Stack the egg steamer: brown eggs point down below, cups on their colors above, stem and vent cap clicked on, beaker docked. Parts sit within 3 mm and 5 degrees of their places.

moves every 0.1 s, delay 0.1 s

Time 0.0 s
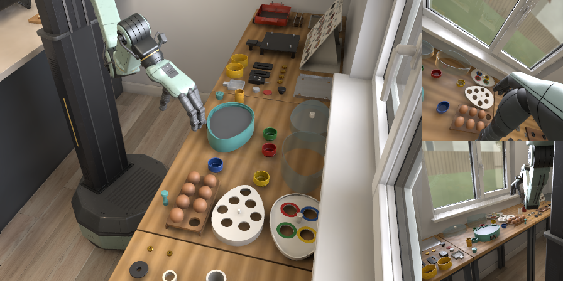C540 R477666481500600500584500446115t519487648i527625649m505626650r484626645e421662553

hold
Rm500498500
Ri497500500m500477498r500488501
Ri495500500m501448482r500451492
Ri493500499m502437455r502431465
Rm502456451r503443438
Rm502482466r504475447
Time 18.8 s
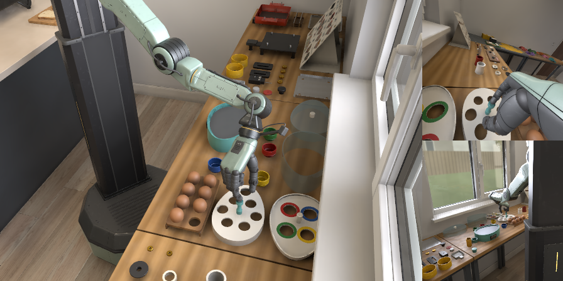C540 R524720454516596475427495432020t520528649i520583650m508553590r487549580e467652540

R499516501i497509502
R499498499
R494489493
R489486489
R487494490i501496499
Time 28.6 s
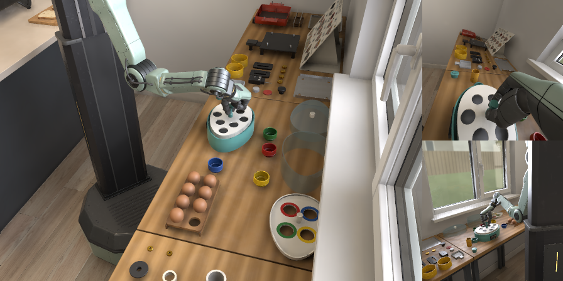C540 R515716557485596522576497565000t519544649i522570650m508554576r486552567e434683566

hold
Rt500500499i500501500
Rt500499500
Rt500495500i499505500m500500501r500500501
Rt500489500i498510499m500501504r500498506
Rt500488500i498511499m500498508
Rt500492500i499507500m499498509r500499506
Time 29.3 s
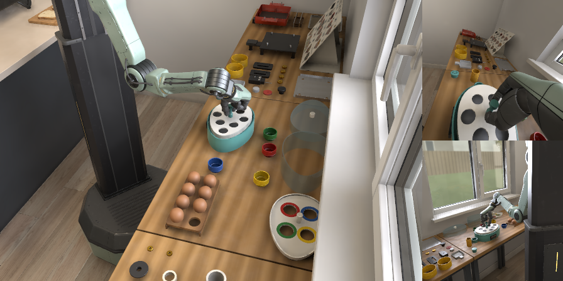C540 R516716557485596523576497565013t519535648i520578650m509555579r487550571e434683566

Rr500499506
Rr500499506
R500498500i500499500m500500503r500499504
R500488500
R500477500t501498500i500502500m500500503
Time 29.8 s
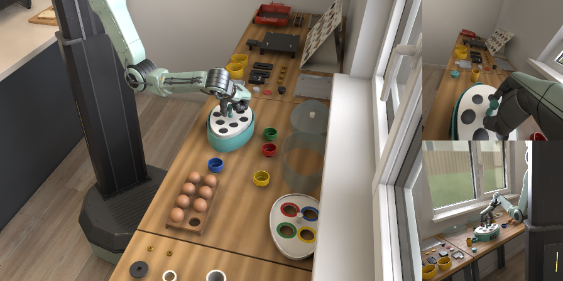C540 R515716557485596523576497565019t519529648i520584650m508552587r487549579e434683566

R500469501t501494500i500505500
R499466498500502500500t500492500i499508500
R492469483498511499500
R485475465496519498500
R479485452495521498500i500501500
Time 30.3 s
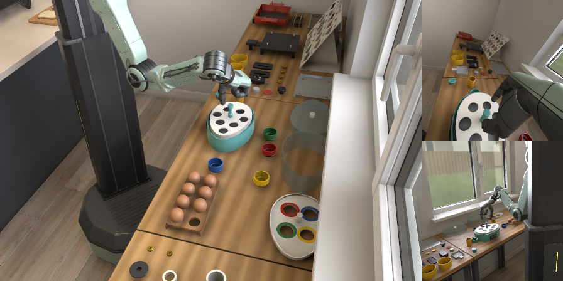C540 R514699552489597521583497556031t519522648i519591650m508552589r487548579e433682563

R476495446495521499500
R476501443495521499500
R478504443494519499500
R478507444495518500500
R477508443495517501500
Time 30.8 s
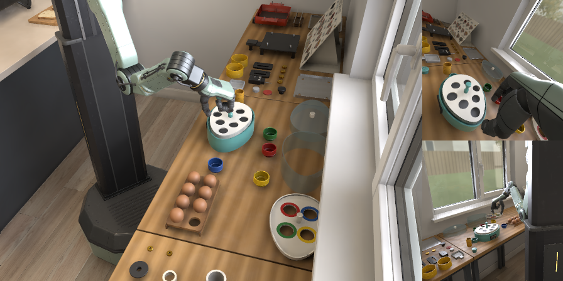C540 R502697521500599515598497520032t519521648i519592650m508552589r487548579e424684559

R477509443495516501500
R478511443495515501500
R478512443495514501500
R478513444495513501500
R478514444496512501500
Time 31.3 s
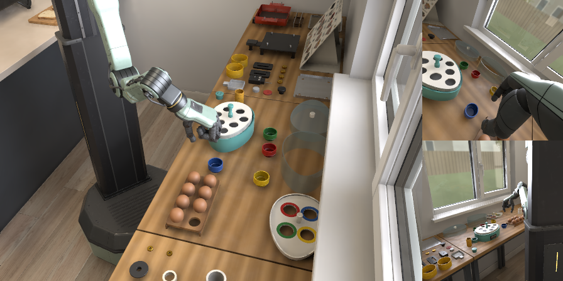C540 R490702490502600507600499491032t519521648i519592650m508552589r487548579e421682551

R478515443496511502500
R479516444496510502500
R479517444497509501500
R479520445497508501500
R479522448497506501500
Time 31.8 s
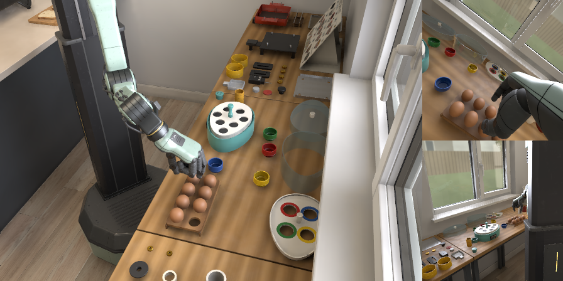C540 R478711458501600503596500472032t519521648i519592650m508552589r487548579e419676537

R484522461498504501500
R490520475
R495513488
R499505497
R500501500
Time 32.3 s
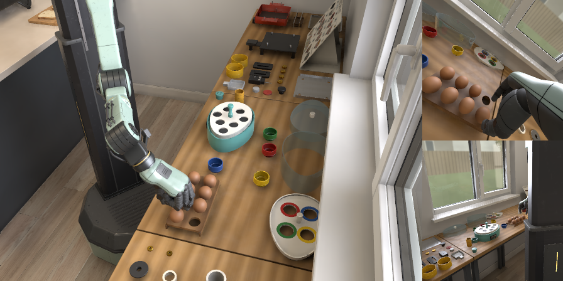C540 R472720443500600501594500467032t519521648i519592650m508552589r487548579e418671530

R500500500499500500500
hold
hold
R500501501
hold
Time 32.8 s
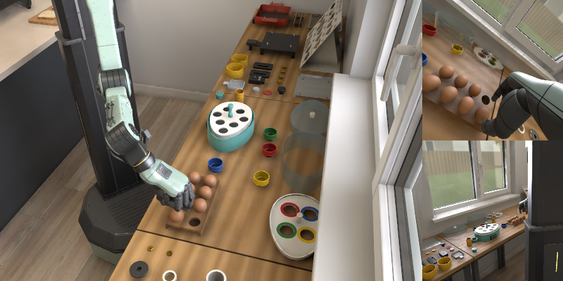C540 R472720443500600500594500467032t519521648i519592650m508552589r487548579e418672530

hold
hold
R500509500
R500519501
R500522501
R500521500t500501500i500498500
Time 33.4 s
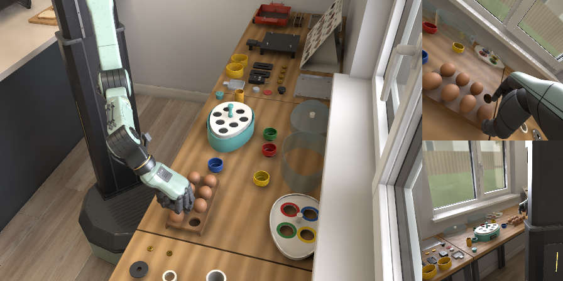C540 R472726443500600500594500467032t519521648i519592650m508552589r487548579e418672531

R500514500t500505500i500494500
R500506500t500508500i500491500
Rt500510500i500495500
Rt500503501
Rt501500500i500496499
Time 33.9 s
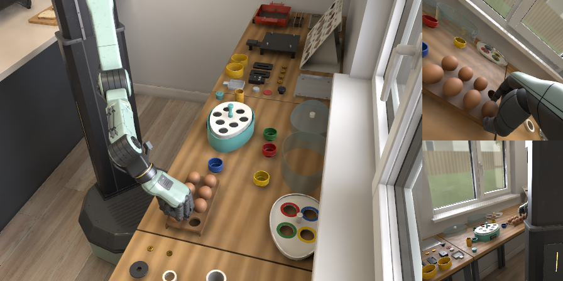C540 R472731443500600500594500467022t519528649i520586650m508552589r487548579e418672531

Rt501503499i501491499m500500498r500500498
Rt501508498i502488498m500500496r500500496
hold
Rt500511498i501489498m500500496r500500497
Rm500500496r500500497
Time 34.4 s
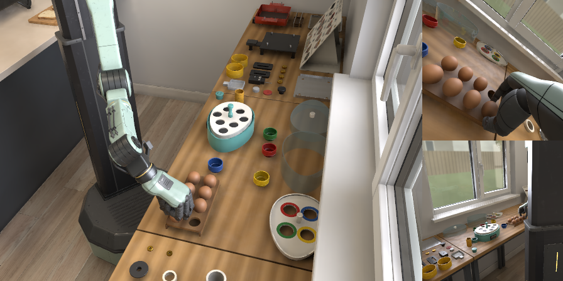C540 R472731443500600500594500467022t520527649i520584650m508552585r487549576e418672531

R500498500m500500496r500500497
R500487500t501510498m500500496r500501497
R501472501m500500496r500501497
R503457507500501500500
R507448514500503500500m500501497r500501497
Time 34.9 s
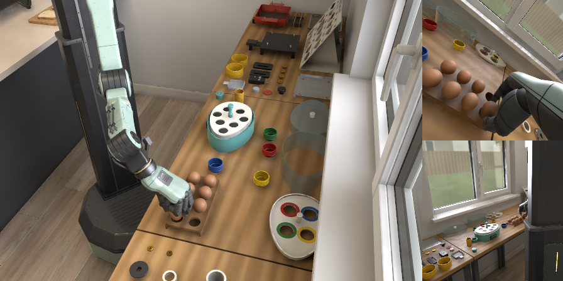C540 R472722444500600500594500467022t519527649i520584650m508552579r487550571e418673532

R513451525500505500500
R519460535501507500500
R523469543501509501500m500501499r500502499
R526475549501511501500
R528481553501512500500
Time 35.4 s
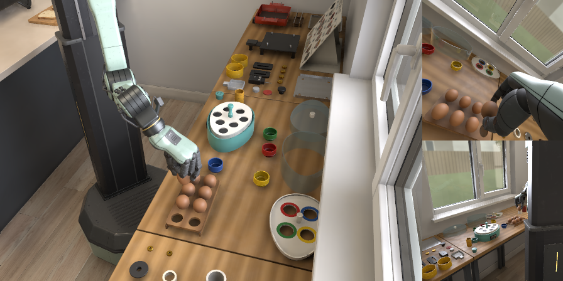C540 R481700461500600499589500455022t519527649i520584650m508554576r487552568e422679545

R528486554501512500500
R528491555500512500500
R529494555500512500500
R528496554501512500500
R527497553501512500500
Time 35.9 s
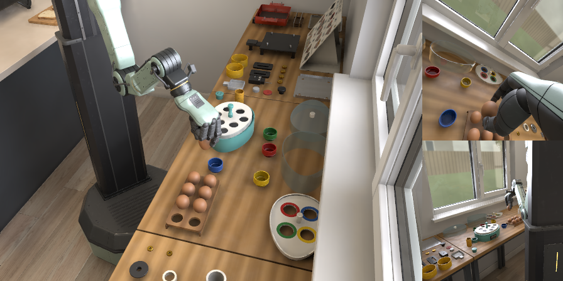C540 R497693492500600499576500435023t519527649i520584650m508554576r487552568e424685563

R527499552501512500500
R527501550501512499500
R526503549501512499500
R526505550501512500500
R526506550500511500500
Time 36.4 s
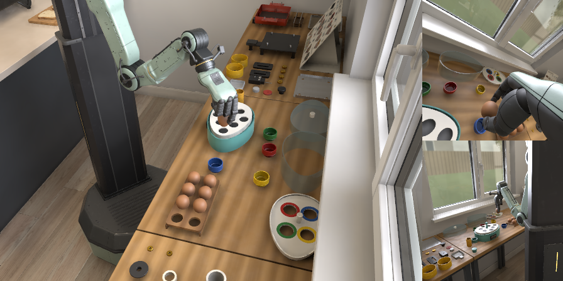C540 R511694521500600500558499418023t519527649i520584650m508554576r487552568e428686575

R526508550500512500500
R527512551501512500500
R526520550501512500500
R523526543501511500500
R513530526501506500500
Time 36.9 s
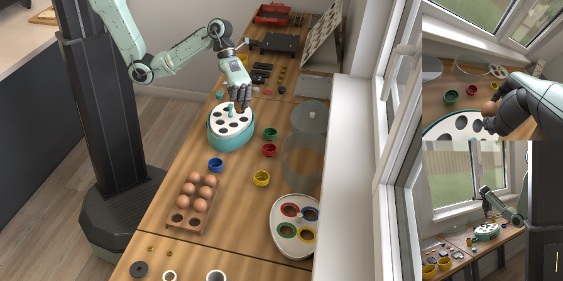C540 R526702549500600499537499407023t519527649i520584650m508554576r487552568e435684584

R505527510501502500500
R500515501
R499504499
hold
hold
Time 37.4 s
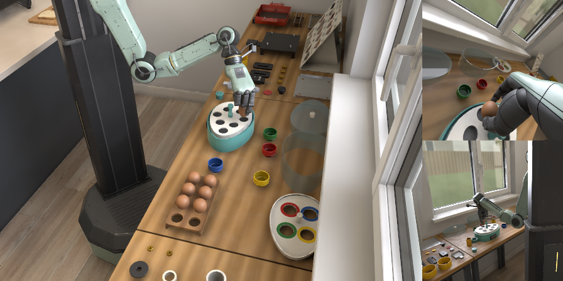C540 R528711553500600500533500406023t519527649i520584650m508554576r487552568e434685585

hold
hold
R500507499500500499500
R500515499
R500516500
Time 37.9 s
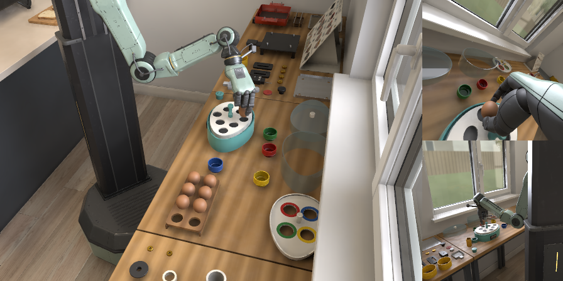C540 R528713553501600500534500406023t519527649i520584650m508554576r487552568e432685585

R500511500
R500508500
R500506500
R500503500
hold
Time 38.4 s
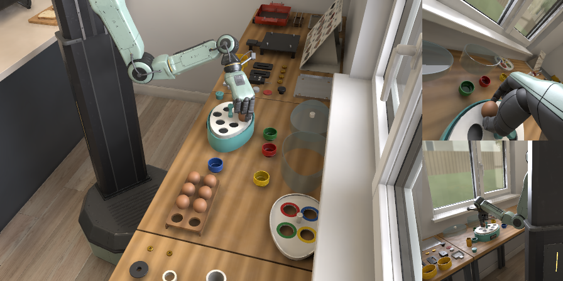C540 R528718553501600500534500406022t519527648i520584650m508554576r487552568e431686585

hold
Rt501508499i501492499
Rt500503500i500497500
Rt500499500i500501500
hold
Rt500499500
Rt500499500i500501500
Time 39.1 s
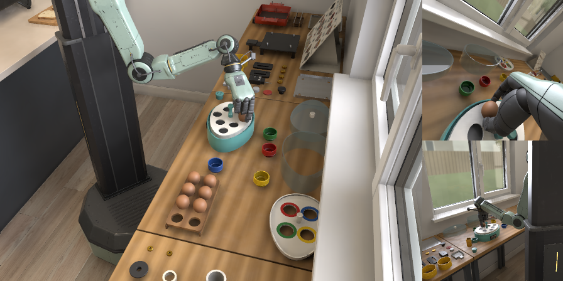C540 R528719553501600500534500406025t519526649i520586650m508554576r487552568e431686585

Rt500497500i500503500
Rt501496500i500504500
Rt501498500m500499503r500499502
Rm500499507r500497507
Rm500500507r500497508
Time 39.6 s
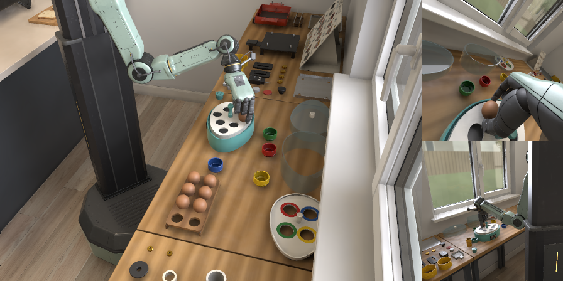C540 R528719553501600500534500406030t519522649i519590650m508553578r487551569e431686585

Rm500500507r500498508
Ri500499500m500500506
Rm500500503r500500503
Rm500500503
R500497500t500499500i500501500r500500501
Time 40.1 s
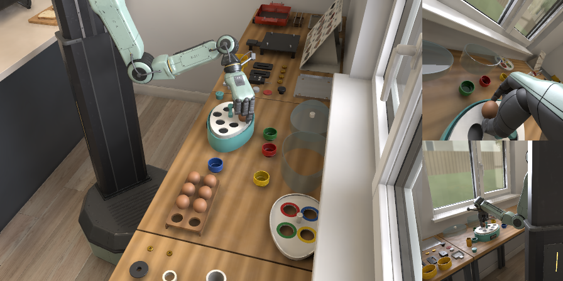C540 R528719553501600500534500406029t519523649i520589650m508553587r487549579e431686585

R500482500t500498500i500502500m500500502
R499467497
R492463482500499500500
R485468465500497500500
R479482453501496501500
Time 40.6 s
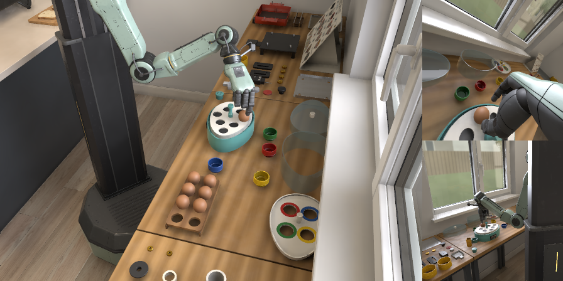C540 R526705548501600500535499406032t519521649i520591650m508553589r487549579e433685582

R476495446500495501500
R476503444499495500500
R476507445499495500500
R476510446499495500500
R476512446499495500500
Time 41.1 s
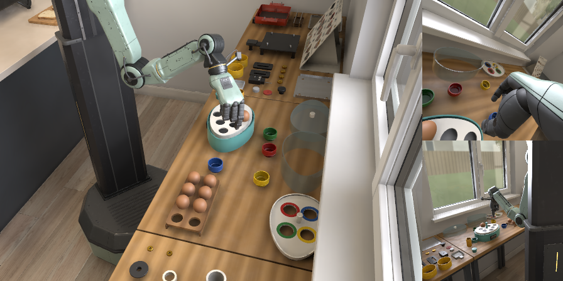C540 R513704518500600501544500410032t519521649i520591650m508553589r487549579e426686574

R476514446500495500500
R477516446500495500500
R477519447499495500500
R479521450499496500500
R484523462499497500500
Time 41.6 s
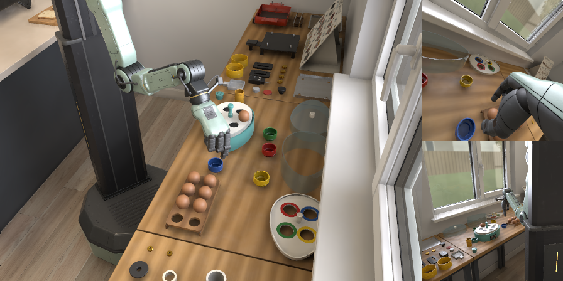C540 R500713488500600501553501415032t519521649i520591650m508553589r487549579e423686566

R490523476
R495515489499499500500
hold
hold
R501500501
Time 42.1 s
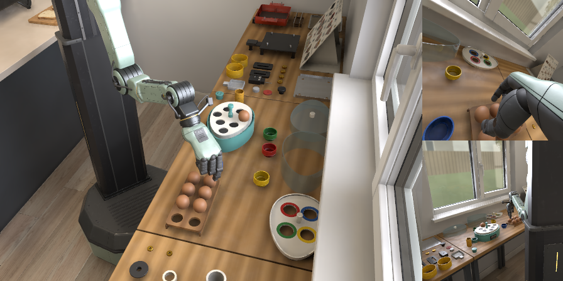C540 R496720479500600501555501417032t519521649i520591650m508553589r487549579e422685564

hold
hold
R500510501499500500500
R500519501
R500522501
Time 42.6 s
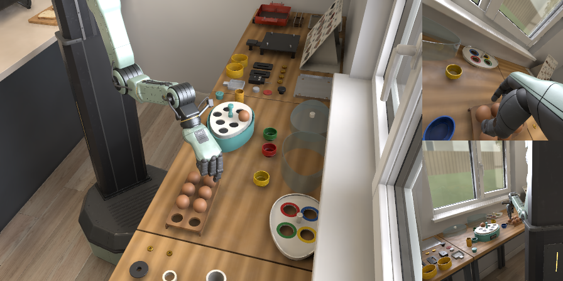C540 R496725479500600500555500417032t519521649i520591650m508553589r487549579e421686565

R501520500t500502500i500497499
R501514500t500506500i500494500
R500506500t500509500i500491500
Rt500510500i500495500
Rt500504500i500498500
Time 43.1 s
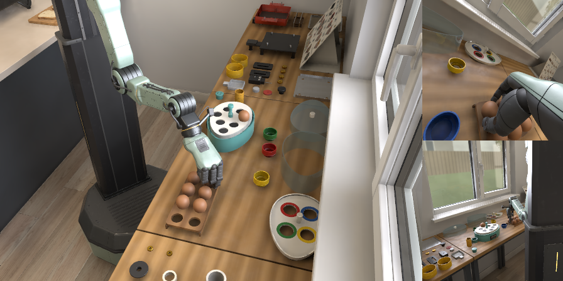C540 R497731479500600500555500417022t519528649i520585650m508553589r487549579e420686566

R500500500t500501499i500495499
Rt500504498i501491498m500500497r500500498
Rt501508498i502488497m500500496r500500496
Rm500500496
Rt501509498i501490498m500500496r500500497
Rm500500496r500500497
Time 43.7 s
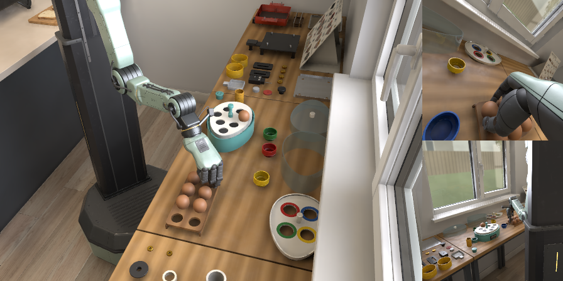C540 R497731479500600500555500417022t519527648i520583650m508553585r487549576e420686566

R500498501m500500496r500500497
R500488501m500500496r500501497
R501476503m500500496r500501497
R505465515500497500500
R510460529500494500500m500501497r500501497
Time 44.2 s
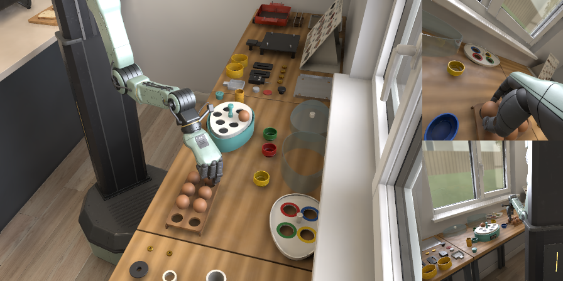C540 R497724480500600499556499417022t520527648i520583650m508553578r487550571e421686566

R514463541500491500500
R516469548501490500500
R517473550501489500500r500501499
R518474551501489500500
R518476552501489501500
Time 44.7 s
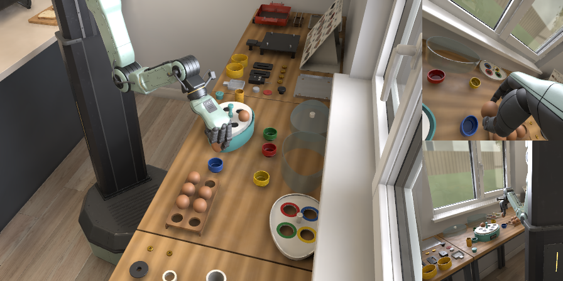C540 R505705505501600499569498428022t520527648i520583650m508554576r487551568e421687572

R518479553501488501500
R518481554501488500500
R518482555501487500500
R519486555501487500500
R520490555501487500500
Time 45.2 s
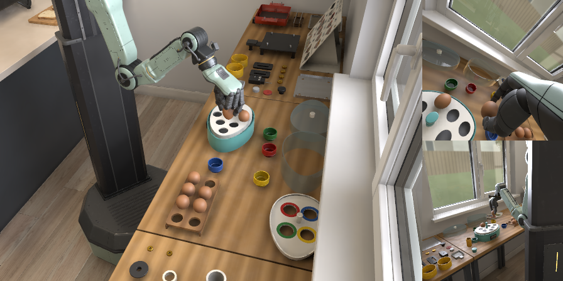C540 R515694534501600498584499445022t520527648i520583650m508554576r487551568e424687577

R519498556501487500500
R519508555501487500500
R516524547501489500500
R512537536501491500500
R506540520
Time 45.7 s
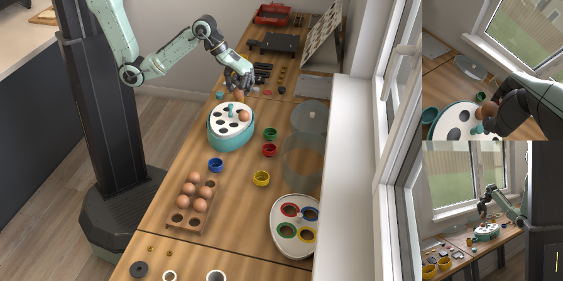C540 R524699562500600498594499465022t520527648i520583650m508554576r487551568e422688583

R502534508501498499500
R501520502
R500507500
hold
hold
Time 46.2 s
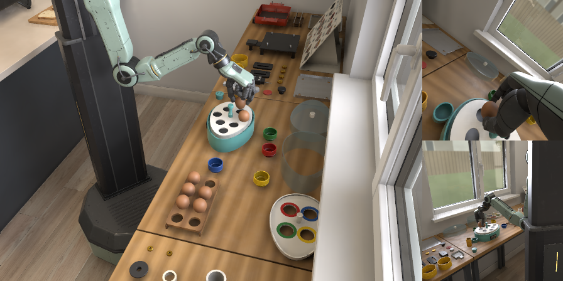C540 R526711566501600499595499469022t520527648i520583650m508554576r487551568e417689584

hold
R500508500
R500516500
R500516500
R500512500
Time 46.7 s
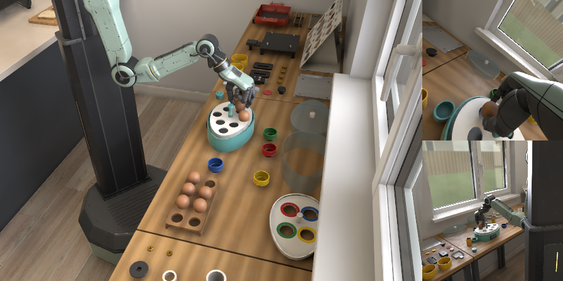C540 R526716566501600499595499469022t520527648i520583650m508554576r487551568e415689584

R499509500
R499506500
R500503500
hold
hold
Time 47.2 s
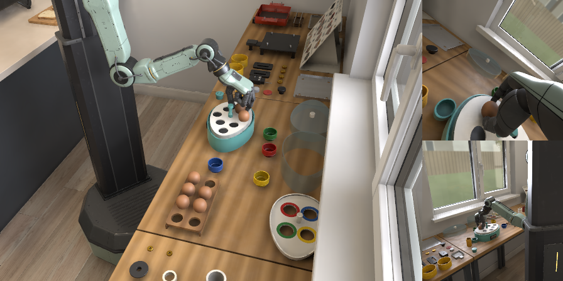C540 R526719566501600499595499469022t520528648i520583650m508554576r487551568e415689584

Rt500507499i501493499
Rt500502500i500498500
Rt500499500i500501500
hold
Rt500499500
Rt500499500i500501500
Rt500498500i500502500
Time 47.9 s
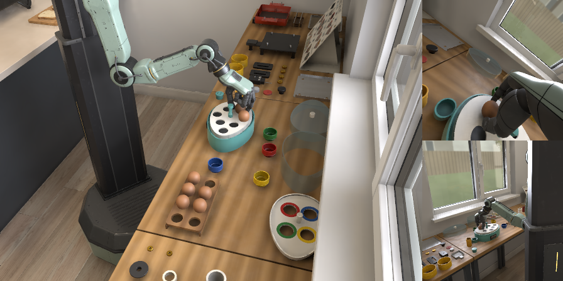C540 R526719566501600499595499469025t519526648i520585650m508554576r487551568e414689584

hold
hold
Ri500502500m500499506r500498505
Rm500499507r500497508
Rt500499501m500500507r500497508
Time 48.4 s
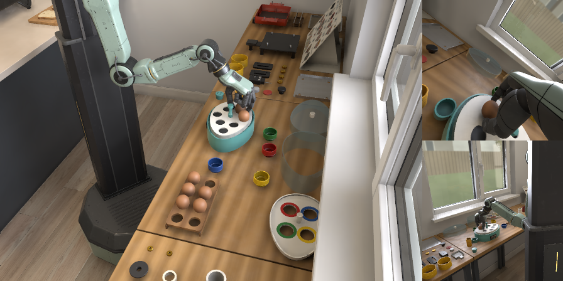C540 R526719566501600499595499469027t519524648i520588650m508553581r487549572e414689584

Rm500500507r500499506
Rm500499506r500500504
hold
R500497500t500498500i500502500m500500502
R500482500i500503500r500500501
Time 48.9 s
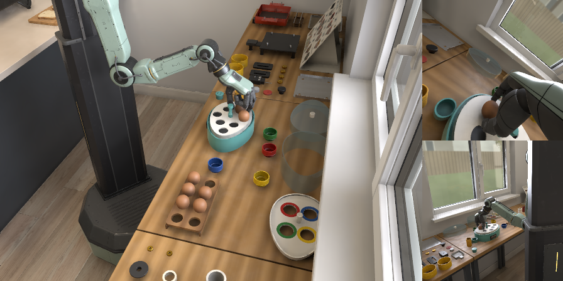C540 R526719566501600499595499469029t519523649i520589650m508552589r487548579e414689584

R498465497t500498500
R492457485500498501500
R485458472501496501500
R479471459501494501500
R475486450500493501500
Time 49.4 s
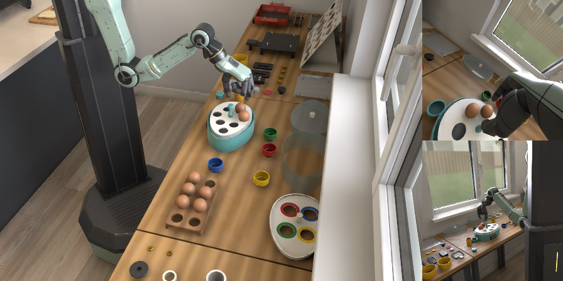C540 R520699555501600500597499474032t519521649i520592650m508552589r487548580e420688580

R473497447500493500500
R472503447500494500500
R472508447500494501500
R472510446499493501500
R472513446499493501500
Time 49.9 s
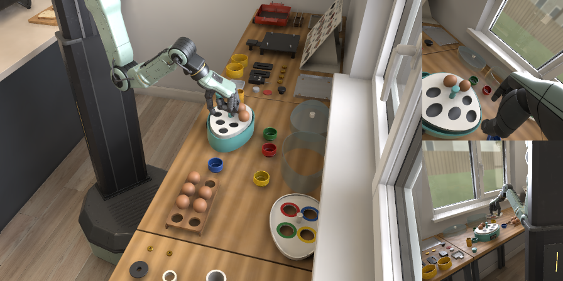C540 R505701525501600500599499487032t519521649i520592650m508552589r487548580e418688572

R473515447500493501500
R473517447500493501500
R473518448499494500500
R473521449499494500500
R474523450499494501500
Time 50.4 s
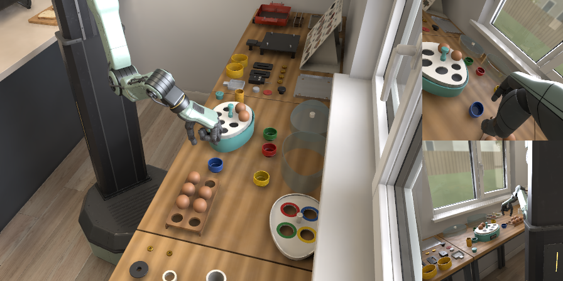C540 R490711496501600501600499501032t519521649i520592650m508552589r487548580e418685559

R480524460499495501500
R487523474499497501500
R493515488
R498505498499500500500
hold
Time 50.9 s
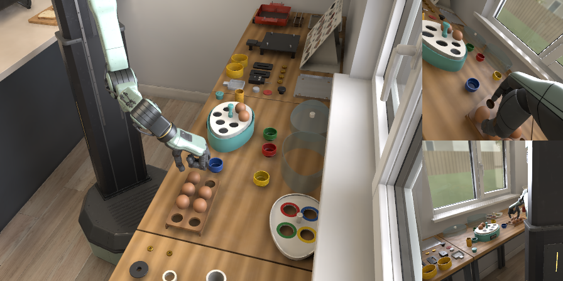C540 R483720483500600500600500506032t519521649i520592650m508552589r487548580e418682552

hold
hold
R501510500
R501519500
R500522501
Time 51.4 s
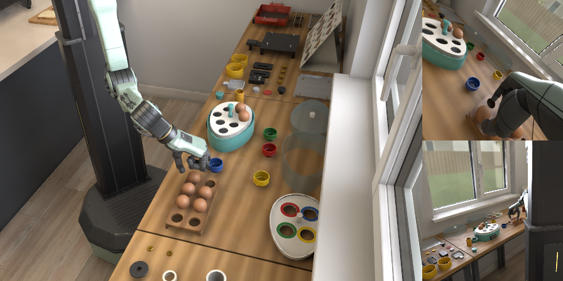C540 R483725483500600500600500506032t519521649i520592650m508552589r487548580e418683552

R500520500t500503500i500499500
R500513500t500506500i500495500
R500506500t500509500i500492500
Rt500505500i500490500
Rt500499500i500495500
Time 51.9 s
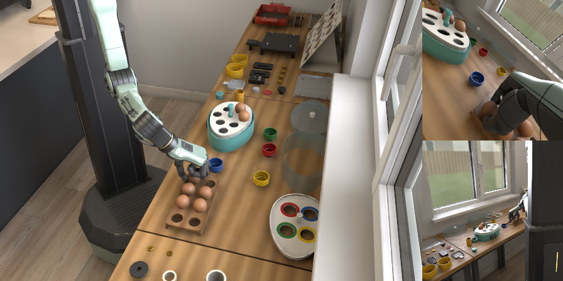C540 R483731483500600500600500506022t519527649i520585650m508552589r487548580e418683553

Rt500501500i500499500
Rt501506499i501496499m500500499r500500499
Rt501511498i501493498m500500496r500500496
R500500500t501512498i501491498
Rm500500496r500500496
Ri501490498m500500496r500500497
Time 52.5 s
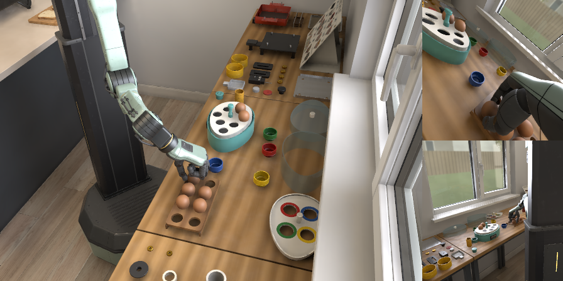C540 R483731483500600500600500506020t520529649i520583650m508553585r487548576e418683553

R500498500m500500496r500500497
R500487500m500500496r500501497
R501474502500499500500
R505462512500497500500m500500496r500501497
R509455525500495500500
